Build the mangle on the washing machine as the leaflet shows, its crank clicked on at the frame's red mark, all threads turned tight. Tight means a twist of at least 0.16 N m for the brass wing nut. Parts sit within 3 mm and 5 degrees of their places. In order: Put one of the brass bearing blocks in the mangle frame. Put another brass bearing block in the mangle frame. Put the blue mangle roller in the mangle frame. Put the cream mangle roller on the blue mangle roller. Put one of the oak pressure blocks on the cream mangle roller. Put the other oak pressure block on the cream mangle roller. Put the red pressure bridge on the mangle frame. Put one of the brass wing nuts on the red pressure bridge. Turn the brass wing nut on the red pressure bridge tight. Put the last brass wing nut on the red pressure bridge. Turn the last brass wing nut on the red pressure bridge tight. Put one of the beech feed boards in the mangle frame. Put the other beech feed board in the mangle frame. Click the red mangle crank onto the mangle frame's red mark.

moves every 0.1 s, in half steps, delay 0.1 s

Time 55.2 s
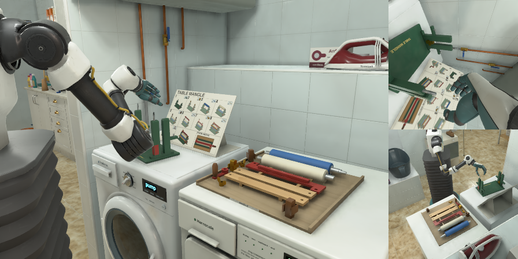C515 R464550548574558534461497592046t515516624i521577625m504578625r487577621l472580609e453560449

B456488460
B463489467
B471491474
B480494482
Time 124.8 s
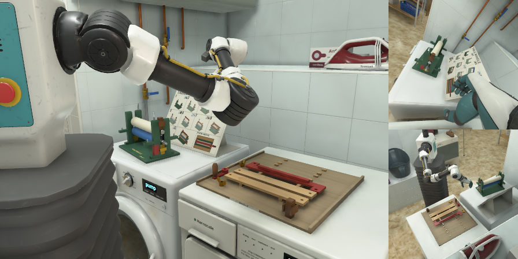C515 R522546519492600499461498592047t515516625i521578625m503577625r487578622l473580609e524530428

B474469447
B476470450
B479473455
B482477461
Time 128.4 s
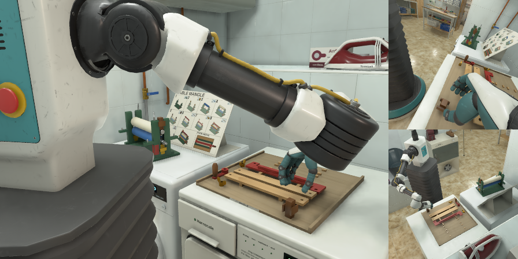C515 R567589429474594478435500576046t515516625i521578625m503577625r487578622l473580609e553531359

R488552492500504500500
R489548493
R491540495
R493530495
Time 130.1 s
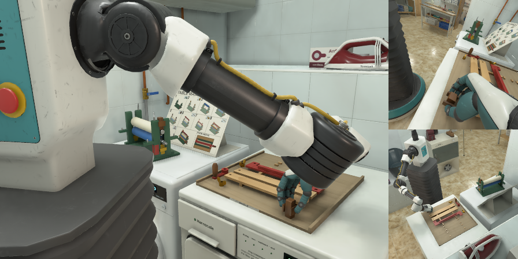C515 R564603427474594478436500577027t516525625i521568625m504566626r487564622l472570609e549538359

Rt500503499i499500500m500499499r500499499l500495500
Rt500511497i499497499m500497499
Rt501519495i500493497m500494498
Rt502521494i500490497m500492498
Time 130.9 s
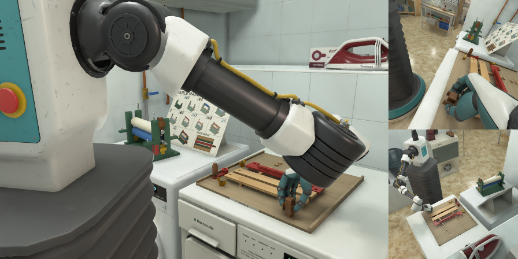C515 R564602427474594479436500577024t516528624i521568625m504567626r487562621l473563609e549538359

R500426500
R496414511500502500500
R492412525500506500500
R489418546500510500500
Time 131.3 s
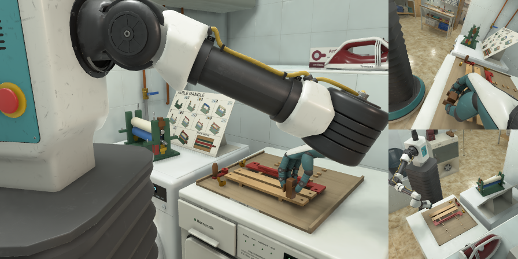C515 R564587428474594479437500578024t516528624i521568625m504567626r487562621l473563609e554527355

R485428567500514500500
R484436584500516500500
R483442589500518500500
R483444589500518500500
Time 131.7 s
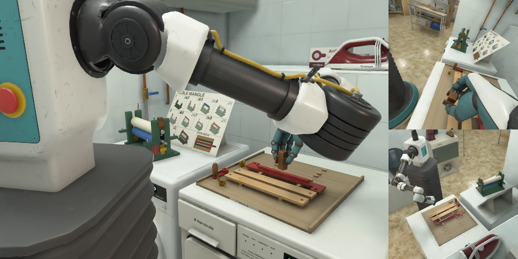C515 R562572443472594481445500584024t516528624i521568625m504567626r487562621l473563609e555528361

R485444588500518500500
R483442589500518500500
R483444587500518500500
R483444587500518500500
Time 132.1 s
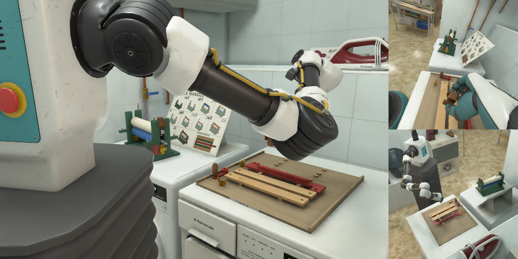C515 R559560463469594485457500590024t516528624i521568625m504567626r487562621l473563609e549535380

R483444587502518499500
R483444587502518499500
R482442585502518499500
R481440586500518500500
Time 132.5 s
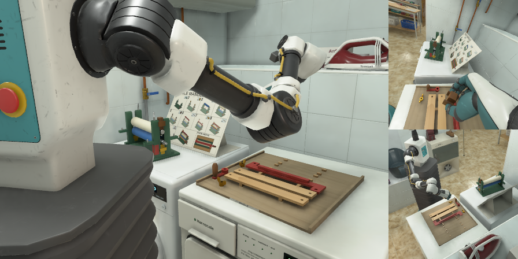C515 R556549482467594490470500595024t516528624i521568625m504567626r487562621l473563609e541534401

R483442587500518500500
R483442587502518499500
R483442587500518497500
R485454567500514497500
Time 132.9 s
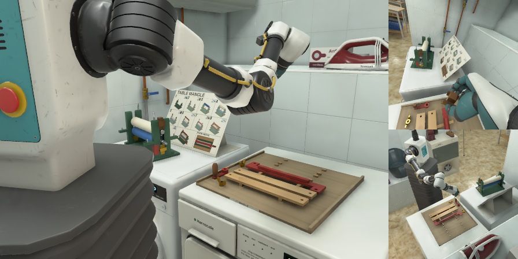C515 R553537502466594494483500598024t516528624i521568625m504567626r487562621l473563609e532524420

R491476530
R498494501
hold
hold
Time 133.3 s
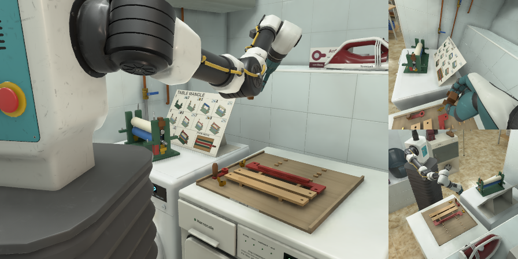C515 R551533508466594495487501599024t516528624i521568625m504567626r487562621l473563609e527515428

hold
hold
R494498499
hold
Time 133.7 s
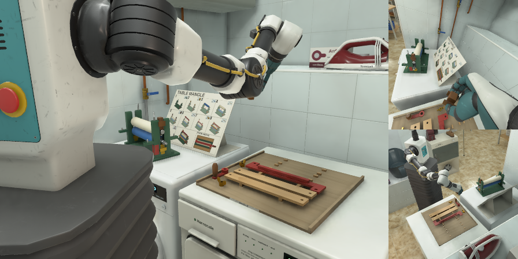C515 R552533508466594495487501599024t516528624i521568625m504567626r487562621l473563609e527515428

hold
hold
B502501502
B506504507
B513510515
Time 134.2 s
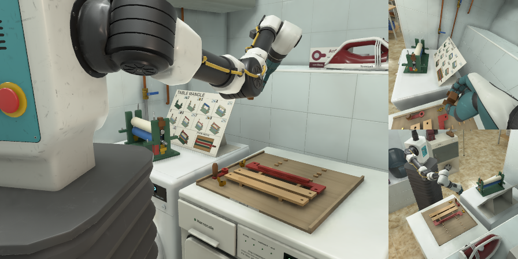C515 R551533509466594495487500599024t516528624i521568625m504567626r487562621l473563609e527515428

R493498503500500500500 B519515523
R491498507t500518495i499489497m501491497 B526520531
B531524538
B535528543
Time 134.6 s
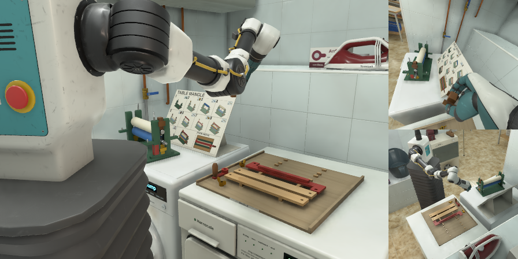C515 R534533528467594493479500598024t515528624i521567625m504567626r487562621l473563609e518516443

B539531548
B541533550
B542534553
B543535554
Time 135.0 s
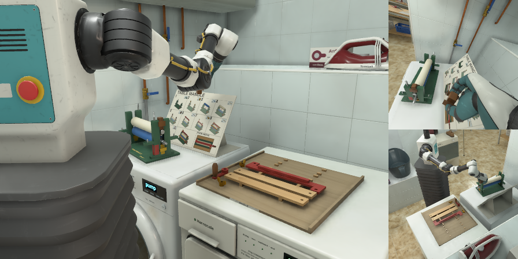C515 R500534561468594488465500594024t515528624i521567625m504567626r487562621l473563609e498516473

B543535554
B541534551
B539531548
B535528544
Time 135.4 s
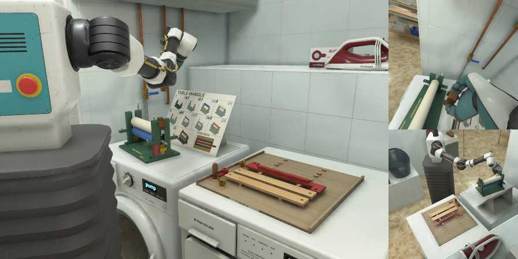C515 R458534590471594483451501587024t515528624i521567625m504567626r487562621l473563609e470516502

B531524538
B525520531
B519515524
B514510517
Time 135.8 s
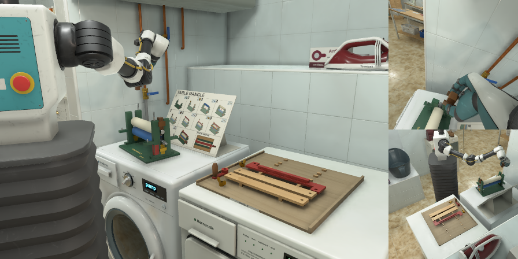C515 R430533605473594480442501582024t515528624i521567625m504567626r487562621l473563609e447516521

B507505509
hold
hold
hold
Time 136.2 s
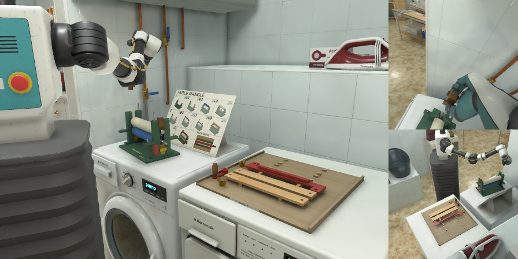C515 R421533608473594479439500580024t515528624i521567625m504567626r487562621l473563609e440516526

hold
hold
R496534499502498500500
R499568496504494499500
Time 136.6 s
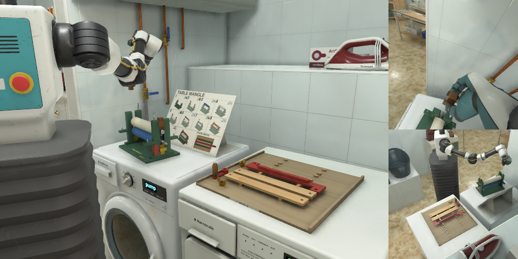C515 R421534608473594480439500580024t515528624i521567625m504567626r487562621l473563609e439516526

R503586493504494497500
R501580494504494499500
R499572492
R499562494502498500500
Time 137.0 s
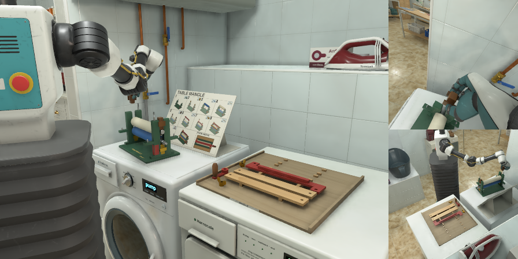C515 R421552608474595480436499577024t515528624i521567625m504567626r487562621l473563609e441524523

R497552496
R497544496
R499542496
R499540496
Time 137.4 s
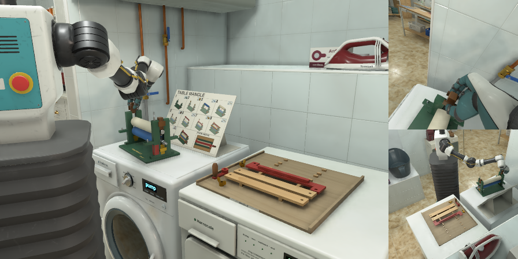C515 R421564608475595481435498576024t515528624i521567625m504567626r487562621l473563609e441528521

R497530496
R498522498
R498510498
hold
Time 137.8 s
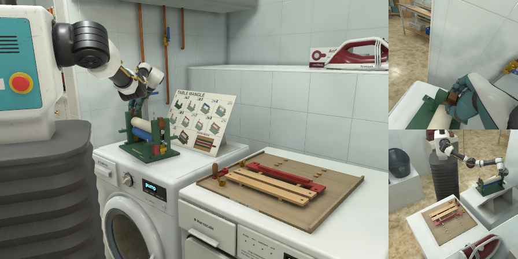C515 R421571607475595481435499576024t515527625i521566625m504566625r487562621l473563609e440529521

hold
R497496496
hold
hold
hold
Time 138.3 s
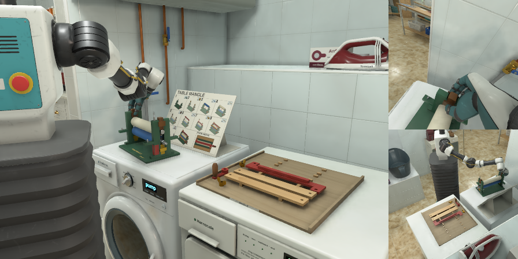C515 R421571607475595481435498576024t515527625i521566625m504566625r487562621l473563609e440529521

Rt501518495i500491498m500493498
Rt500508498i500496499m500497499
Rt500499500i500501500m500501500
Rt500498500i500503500m500503500r500503500l500503500
Rt500496500i500505500m500505500r500505500l500505500
R499496496t500490500i500511500m500511500r500514500l500513500
Rt500490499i500507500m500509500l500513500
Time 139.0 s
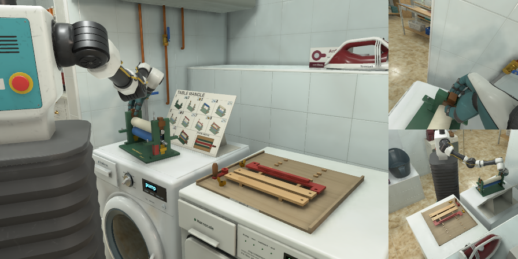C515 R421571608475595481435498576031t515523625i521570625m504569626r487564621l473566609e440529521

Rt500495500i500504500r500509500l500510500
hold
R499496496
Rt500501500
R502480500
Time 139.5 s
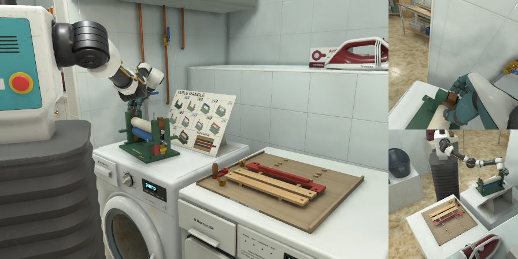C515 R421571607475595481435498576047t515515625i521577625m504578626r487577621l473579610e440529521

R507456503
R509434505500500498500
R507422505
R505414503
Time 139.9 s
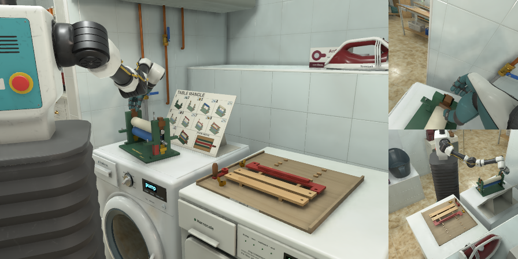C515 R423564609475595481435499576046t515516625i521577625m504578626r487577621l473579610e441525522

R504410501
R502434500
R499470496
R499494494
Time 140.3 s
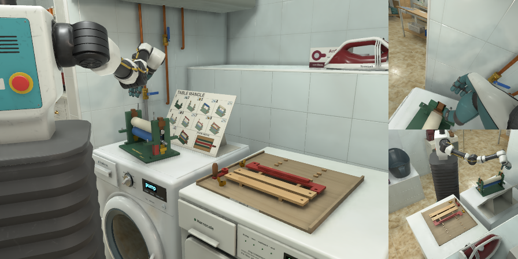C515 R424547610476595481436499576046t515516625i521577625m504578626r487577621l473579610e440517525

hold
hold
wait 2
R499494494
hold
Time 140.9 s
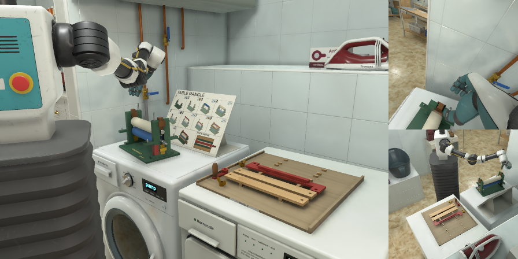C515 R424547610476595480435499576046t515516625i521577625m504578626r487577621l473579610e441517525

hold
hold
B499500498
B496500490
B491499477
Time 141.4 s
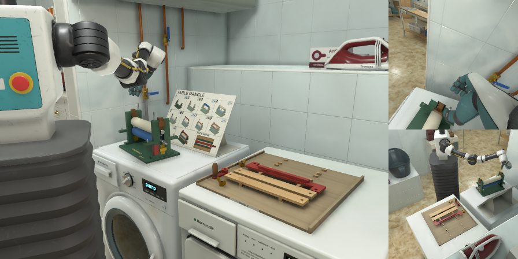C515 R425547610476595480436499576046t515516625i521577625m504578626r487577621l473579610e441517525

B485499463
B480499450
B476500440
B473500433
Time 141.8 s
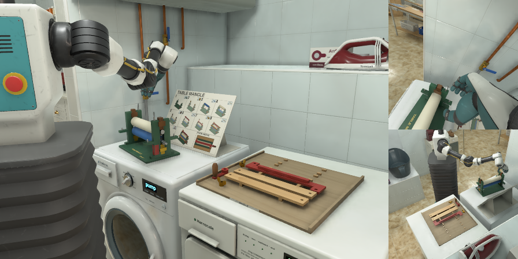C515 R445547600474595483444499583046t515516625i521577625m504578626r487577621l473579610e453518513

B472500428
B471499427
B472499429
B474500434
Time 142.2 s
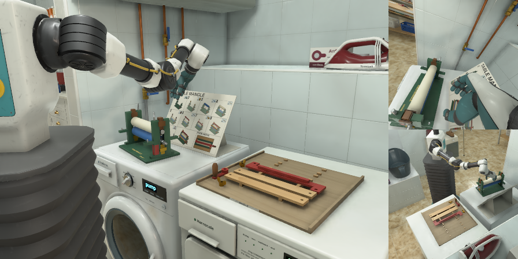C515 R482547572471595489462499593046t515516625i521577625m504578626r487577621l473579610e471518486

B478500442
B482499453
B487499467
B492500481
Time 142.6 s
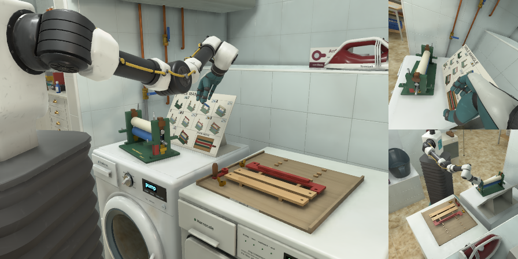C515 R507547545469595494478499598046t515516625i521577625m504578626r487577621l473579610e483517461

hold
hold
hold
hold
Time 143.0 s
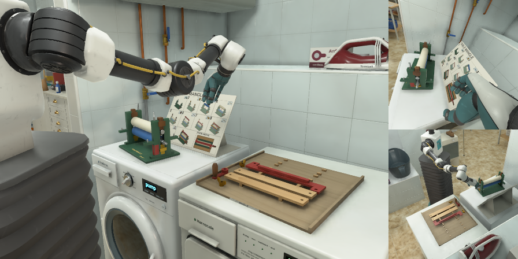C515 R513547537469595496483499599046t515516625i521577625m504578626r487577621l473579610e484517456

hold
hold
hold
hold
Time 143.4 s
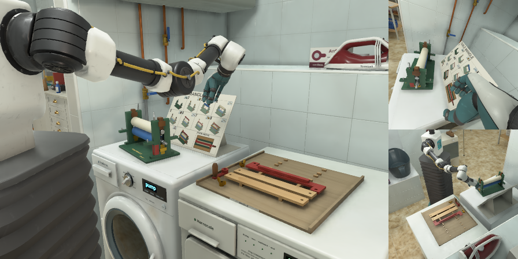C515 R513547537469595495483499598046t515516625i521577625m504578626r487577621l473579610e484517456

hold
hold
R526518472499514496500t500502500i500499500m500498500r500499500l500498500
R557538447498526491500t500506499i500498500
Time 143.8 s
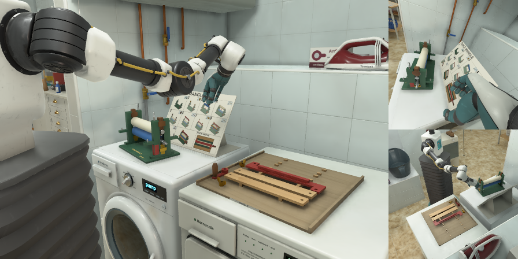C515 R513547537469595495483499598046t515516625i521577625m504578626r487577621l473579610e484517456

R571550435497532490500t500501500i500500501m500499500
R571548438497532490500t499500500i500499500m500499500
R569550439495532488500t500499500
R568548440495532488500
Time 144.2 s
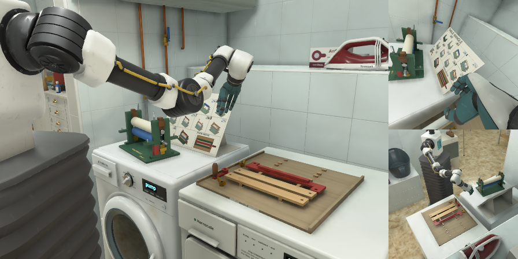C515 R527557526475597499504502600042t515519624i521576626m504576626r487576621l473578610e490530443

R566546442497532490500
R567546443497532490500
R569548442495532488500
R570548441495532488500
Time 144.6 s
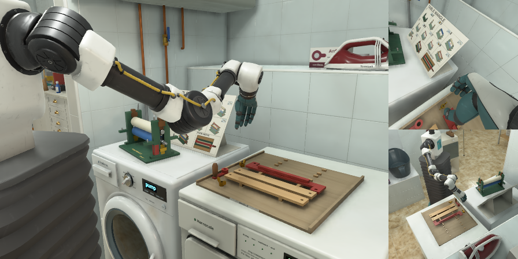C515 R541567515482598501525503597042t515519624i521575625m504575625r487576621l473578610e495537430

R568548440498532488500
R568548440498532488500
R569548442495532488500
R567548443495530488500
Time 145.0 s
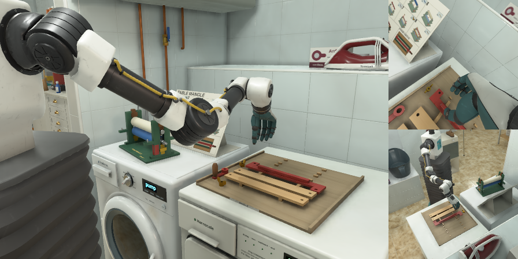C515 R557578503490599502548503588042t515519624i521575625m504575625r487576621l473578610e498541420

R567548443495530488500
R566544445497530490500
R537524466499518493500
R510506487499506496500
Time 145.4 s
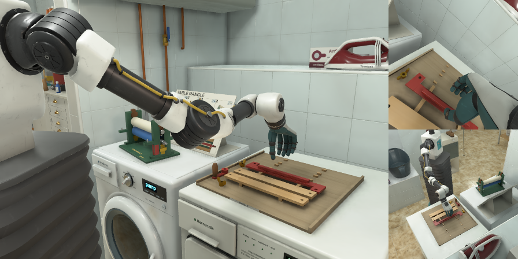C515 R574590489499600500569501572042t515519624i521575625m504575625r487576621l473578610e498541418

hold
hold
hold
hold
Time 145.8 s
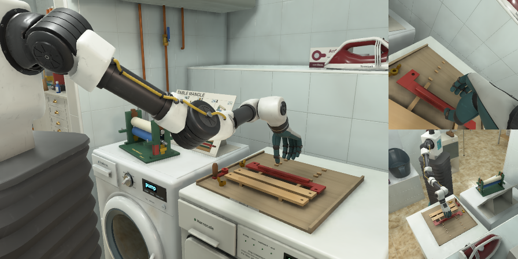C515 R576592488501600500571500570042t515519624i521575625m504575625r487576621l473578610e498541417

R497496500
hold
R497496500
hold
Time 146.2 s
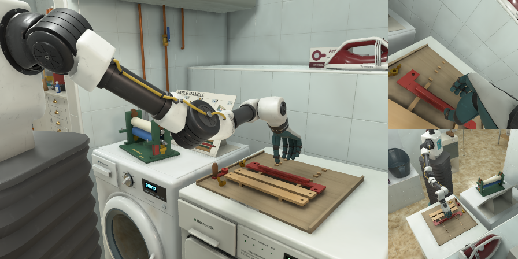C515 R576592488501600500571500571042t515519624i521575625m504575625r487576621l473578610e498541418

hold
R496518493500502500500
R497542490
R495554491
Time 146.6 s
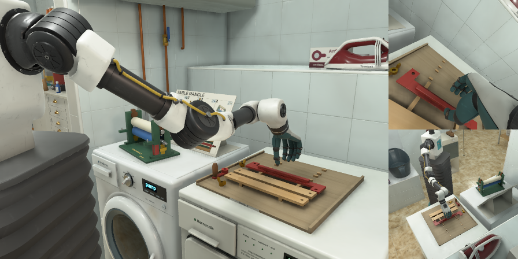C515 R576595488500600499571500570042t515519624i521575625m504575625r487576621l473578610e498542418

R496548495
R496538498
R496526498
R496514498
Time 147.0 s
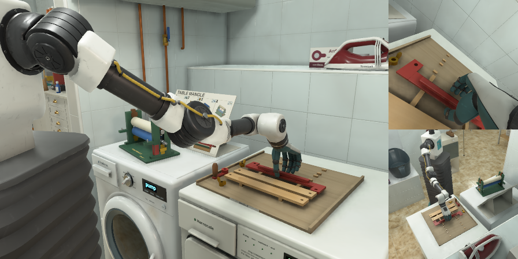C515 R576606487500600499571500570042t515519624i521575625m504575625r487576621l473578610e496542422

hold
hold
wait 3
R495494497
hold
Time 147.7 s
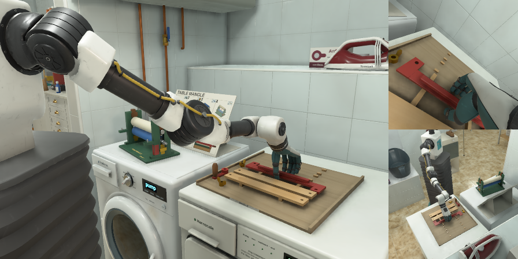C515 R576607487500600500571500570042t515519624i521575625m504575625r487576621l473578610e495542424

hold
R497494497
hold
Rt500504500i500496500m500495500r500495500l500497500
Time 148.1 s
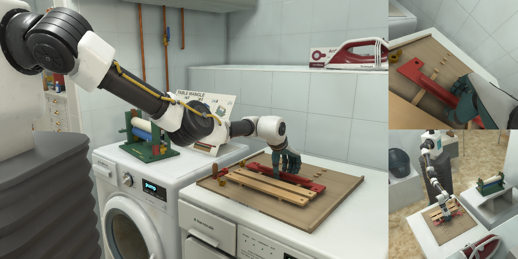C515 R576607487500600500571500570042t515519624i521575625m504575625r487576621l473578610e495542423

hold
Rt500504500i500496500m500495500r500495500l500497500
Rt500504500i500496500m500495500r500496500l500496500
Ri500496500m500495500r500496500
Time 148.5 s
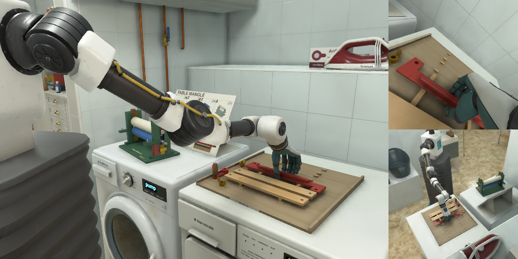C515 R576607487500600500571500570033t515523624i521570625m504570626r487571621l473574610e495542424

Rt500504500i500496500m500494500r500496500l500496500
Rt500504500i500496500m500494500r500496500l500495500
Rt500499500i500496500m500500499r500496500
Ri500498500r500496500l500495500
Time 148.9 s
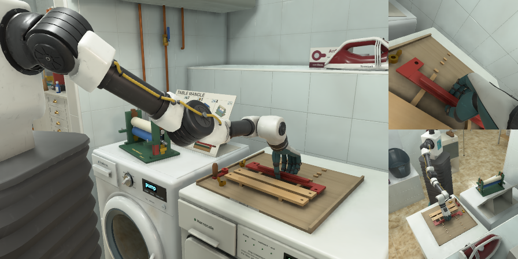C515 R576607487500600500571500570026t515525625i521566625m504565626r487566621l473568610e495542424

Rt501516496i500494498m500494498r500494500l500494500
Rt503532489i499486495m500489497r501497499
Rt505542481i499480492m500487495r501495498
R495492497i499481493r501494498
